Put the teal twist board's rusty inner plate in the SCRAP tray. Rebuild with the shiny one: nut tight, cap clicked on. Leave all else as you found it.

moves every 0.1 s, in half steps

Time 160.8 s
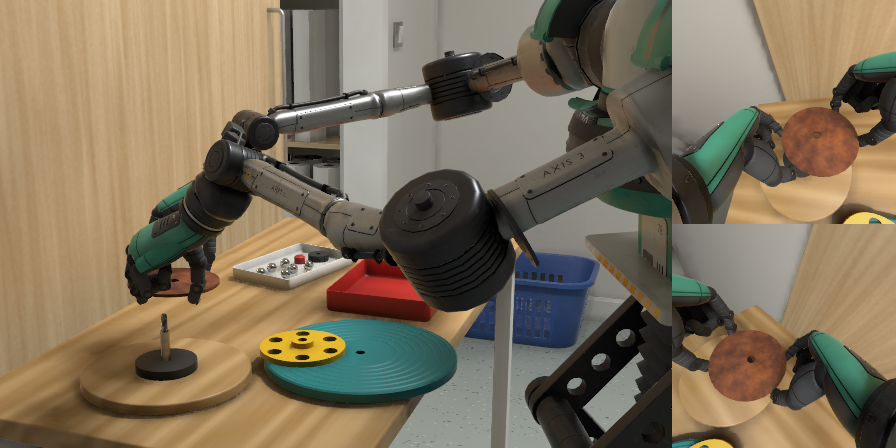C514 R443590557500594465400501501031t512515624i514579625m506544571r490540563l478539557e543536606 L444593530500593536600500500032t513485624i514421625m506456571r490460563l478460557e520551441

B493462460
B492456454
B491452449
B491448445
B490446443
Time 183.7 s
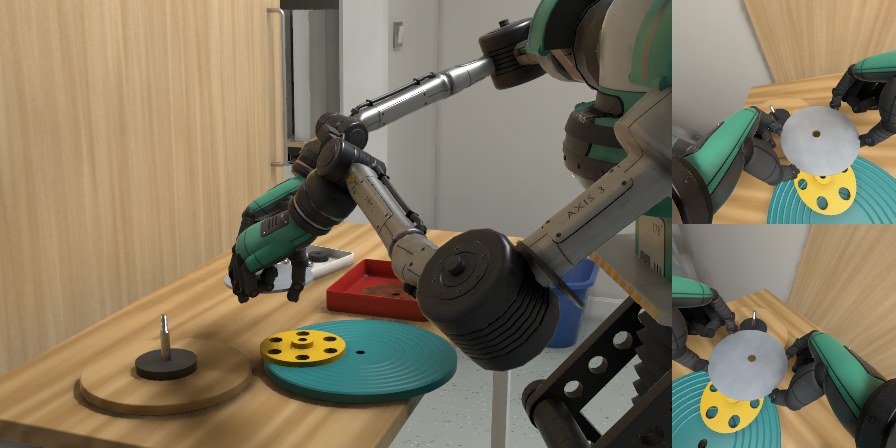C514 R471592556501593464400500497030t515515624i515578625m506543575r490540566l479539559e566523615 L474594529499594535600500504031t516485624i515422626m506456575r490460566l479461560e529564432

hold
Ri501497500
hold
Rt504503501 Li501502500
Lt504497500
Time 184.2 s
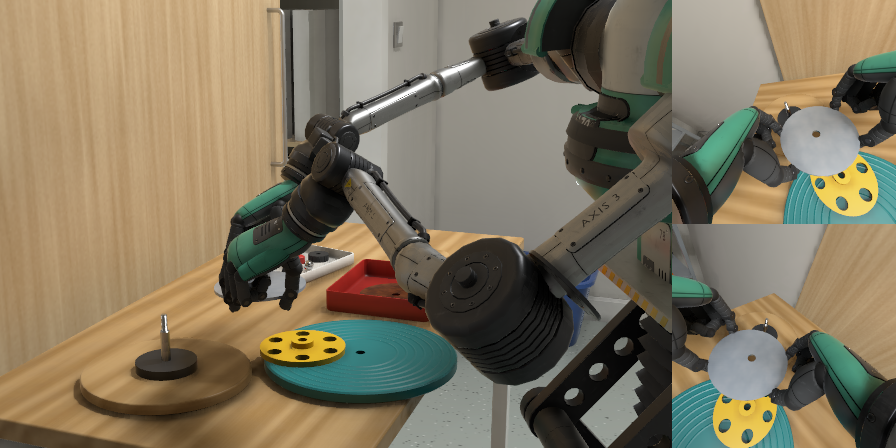C514 R470592551502593464400500495031t515515624i515578625m506543575r490540566l479539559e562523611 L473594524498594535600500506031t515485624i515422625m506456575r490460566l479461560e529564427

Lt504497501
Rt504503500 L500496497
hold
hold
hold
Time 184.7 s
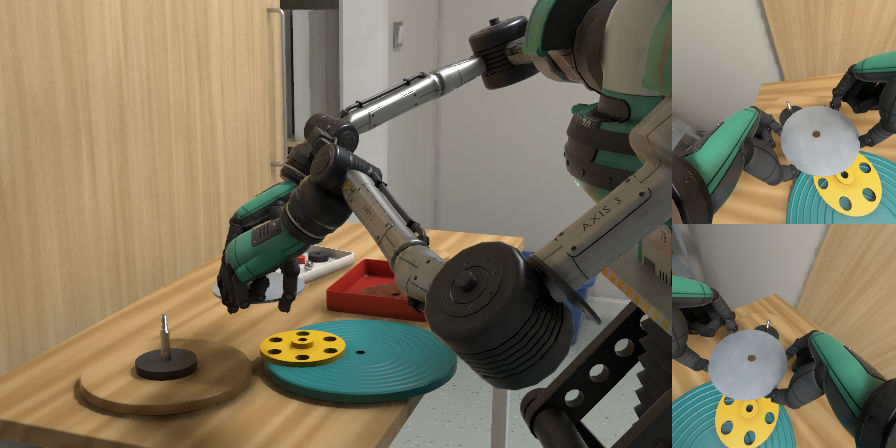C514 R470592549502594465400500495031t515515625i515578625m506543575r490540566l479539559e562523611 L473594522498593536600500506031t515485625i515422625m506456575r490460566l479461560e529564427

Lt504496500
hold
R495498491t504503499 L494496500
R476500488 L477498499
R453502484 L454502495
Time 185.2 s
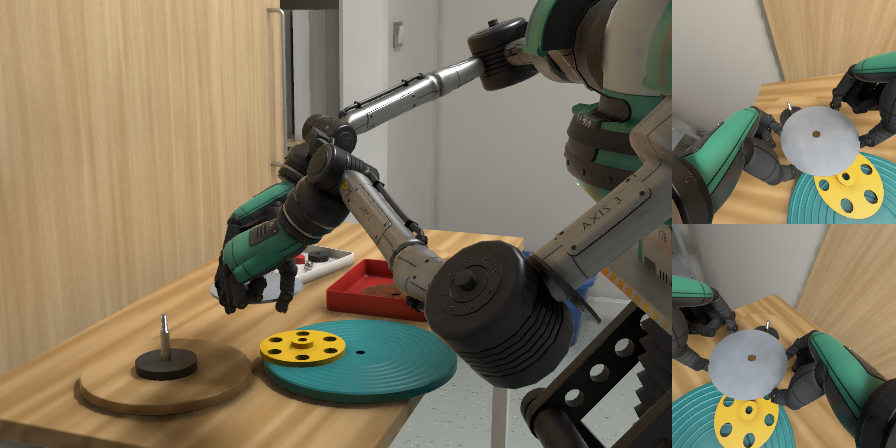C514 R468592549502594465400500495030t515515624i515578625m506543575r490540566l479539559e561525610 L471594522498593536600500506031t515485625i515422625m506456575r490460566l479461560e529563427

R430506478 L431504489
R415508473 L416506485
R411508472 L410506482
R417506475 L418506486
R433504477 L434502489e482474516
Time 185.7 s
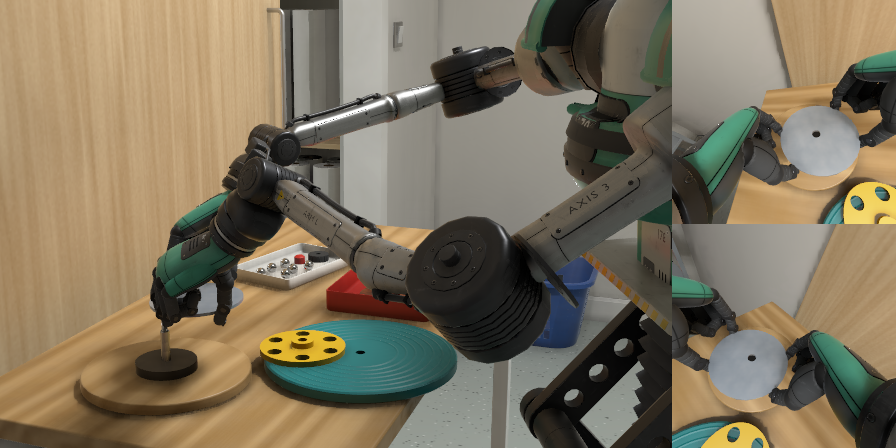C514 R448595544502593464400501495030t515516624i515578625m506543575r490540566l479539559e545535602 L451597517499593535600499506031t515485625i515422625m506456575r490460566l479461560e525559431

R450502482i501497500 L453500494t505497499
R468500486t503502501 L471496497
R483498489 L484496500
R494496492
Lt504497500
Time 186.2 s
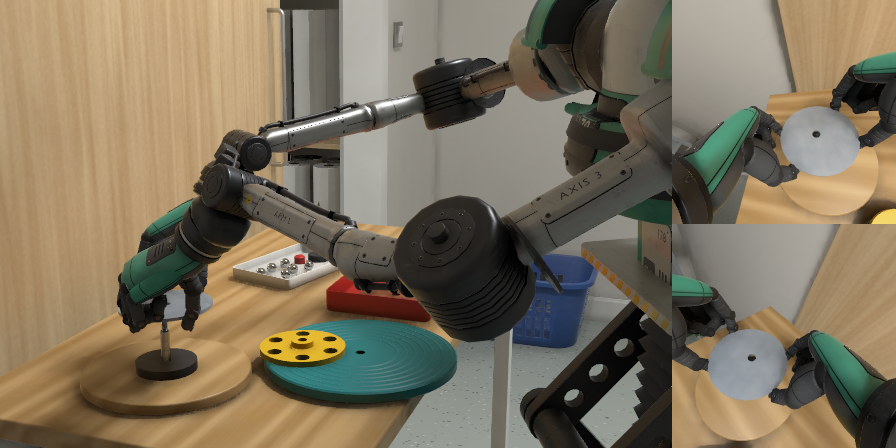C514 R440596542502593465400500495031t515515625i515578625m506543575r490540566l479539559e539538597 L443598515498593535600500506031t515485624i515422625m506456575r490460566l479461560e523556432

hold
hold
R498496496i501497499 L499496507
R497496497502500501500 L498498509t504497501
R496496499t503503499 L497498510503500500500
R497498497 L498500509504500501500
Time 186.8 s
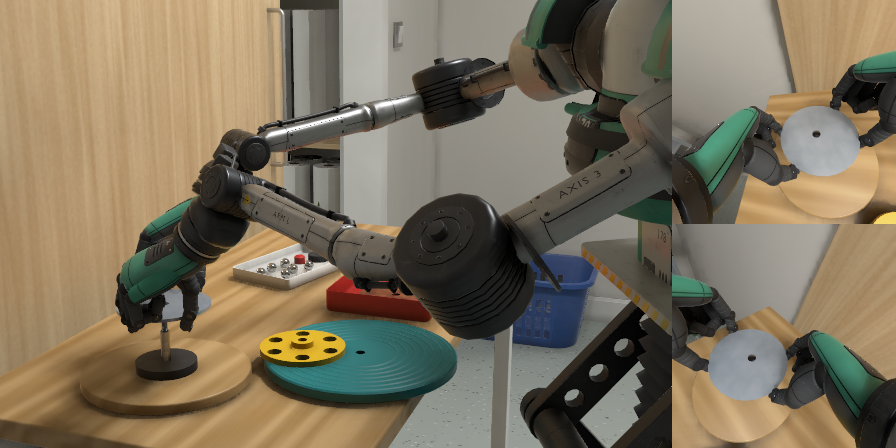C514 R439596543502594465400500496030t515515625i515578625m506543575r490540566l479539559e539538597 L442598516498593536600500506031t515485625i515422625m506456575r490460566l479461560e523555433

R498502496i501498500 L499504507
R500508494t504502500 L500508506
R501514496i501498501 L503512505
R502520494 L503518505
R502522494 L503522505
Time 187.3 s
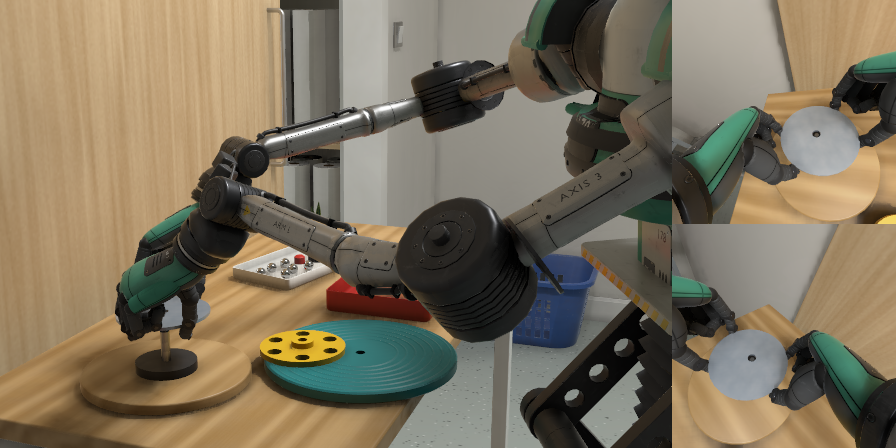C514 R439599543502594465400500495031t515516624i515579626m506543575r490540566l479539559e539539596 L442601516498593537600500506031t515485625i515422625m506456575r490460566l479461560e524556434

R501524493t504502500i501497500 L500522506t504497499
R501522493 L500520506
R501520493t504501500i501496500 L502518504
R502516494e497500497 L503516505e499498504
R502512494 L503512505e496492502
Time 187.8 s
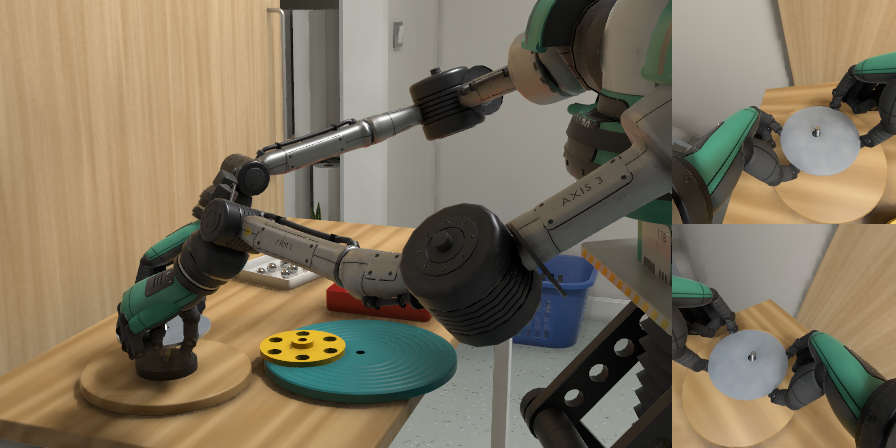C514 R439605543501594465400500496031t516516624i515579626m506543575r490540566l479539559e538541595 L442607516498593537600500506030t517484624i515422625m506456575r490460566l479461560e525558435

R501508496 Lt502498500e496494502
L503502503t500499500
Rt500501501 Lt498501500
Lt497502500
R503498497t499500500i501498499 Li500501500
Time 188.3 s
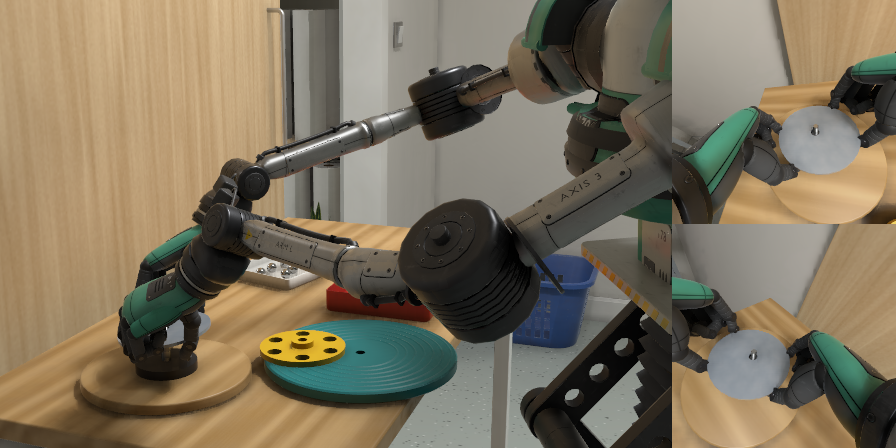C514 R439606543501594465400500496029t518516625i515577626m506543575r490540566l479539559e538541595 L442608516497593537600500506029t516483624i515423625m506456575r490460566l479461560e524557435

R503494497t499500500 L502494501
R501490498t499500500 L502490501
R501488498t499500500 L502486501
R501486498t499500500 L502484501i501501500
R501486498i500500501 L500486500
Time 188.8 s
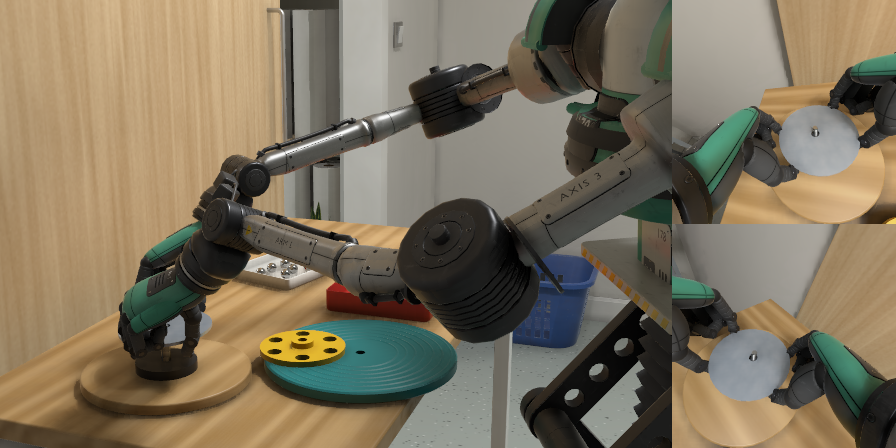C514 R439604543501594465400500496030t515515625i515577625m506543575r490540566l479539559e538540595 L443607516498593537600500506030t515485624i515422625m506456575r490460566l479461560e524557435

R500488497 L499488502i501500500
R500492497 Lt501500501
Rt501501499
Ri501499500 L502496501
hold
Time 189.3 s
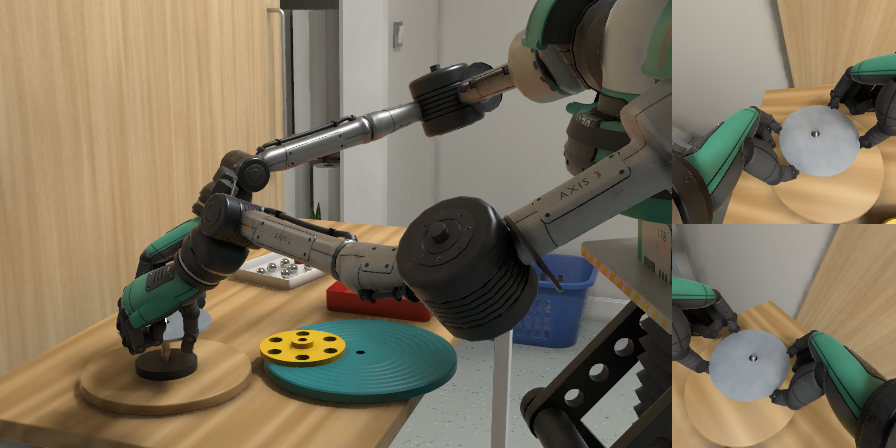C514 R439603543501594465400500496030t514515624i515578626m506543575r490540566l479539559e538540596 L442605517498593537600500506031t514485625i515422625m506456575r490460566l479461560e524556435

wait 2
R501500498 L502498501
R501502498t502501501 L502500501
R501504498 L502504501t502499499
R501508498 L502508501
R501510498t502501500 L500510503t502499499
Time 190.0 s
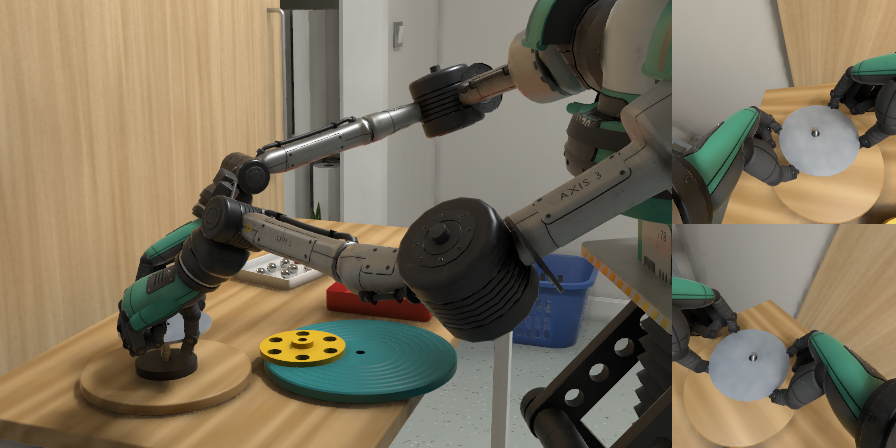C514 R439604543501594465400500496031t515515625i515578626m506543575r490540566l479539559e538540595 L442607516498593537600500506031t515485624i515422625m506456575r490460566l479461560e524557435

R501512498 L500512503
R501510498i500500499 L502510501
R501508498 L502508501
R501504498 Lt501499501
L502500501i500500501
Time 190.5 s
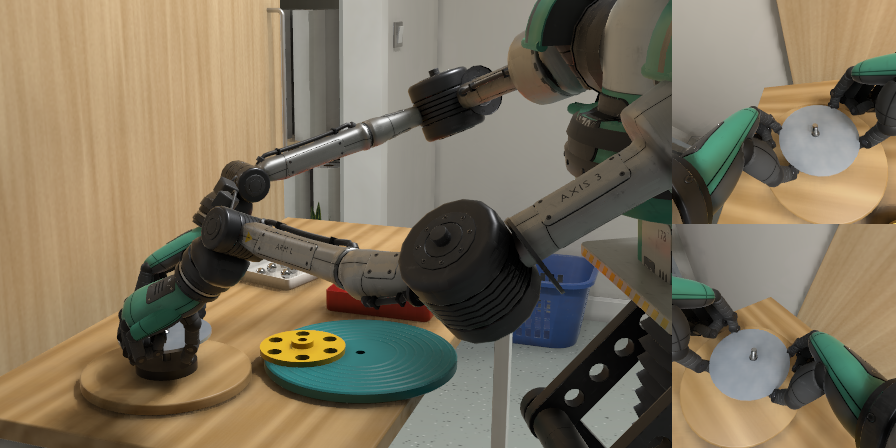C514 R439607543501594465400500495030t515515625i515578625m506543575r490540566l479539559e538541595 L442609517498593537600500506031t515485624i515422625m506456575r490460566l479461560e525557436

Lt502499501
Ri501499501
Li500501500
R500502497 L502502501i501501499e496496499
R500508497 L502508501e493492499
